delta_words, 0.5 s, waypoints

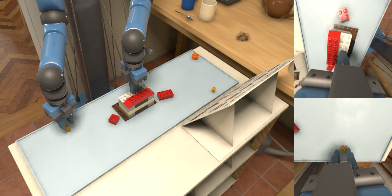R -273 751 555, 0 100 0, -63 0 -78, 25. L -31 707 687, 0 100 0, -62 0 78, 0. Base. Camera 804, 2 74 67, 100 -3 0

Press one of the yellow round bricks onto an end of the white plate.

R near 1 tipaway 0 L down 17 tipaway 0 B500500500
